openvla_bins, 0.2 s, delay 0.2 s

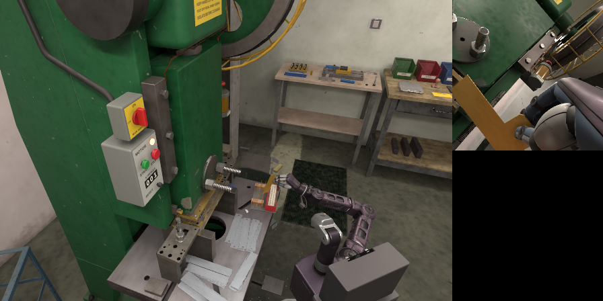R 246 155 1450, -88 3 48, -29 -83 -48, 0, tips 13 36 103, 19 44 105, 5 41 105, -8 34 48, -18 35 43. Base. Camera 1866, 0 -82 -57

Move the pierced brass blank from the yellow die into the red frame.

135 139 145 128 127 127 0 128 128 128 128 128 128 128 128 128 128 128 128 128 128 128 128 128 128
